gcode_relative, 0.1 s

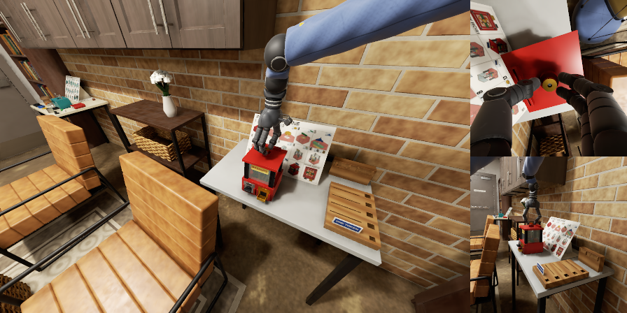R 703 -112 208, -3 2 -100, -70 72 3, 31, tips 0 -27 177, 15 26 178, -15 26 178. Base. Head 4 37. Camera 129 -22 586, 80 7 -60, 7 -100 -2

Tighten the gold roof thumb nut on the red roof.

G91 G1 X0.0 Y0.0 Z0.0 A0.0 B0.0 C10.6 S31.0
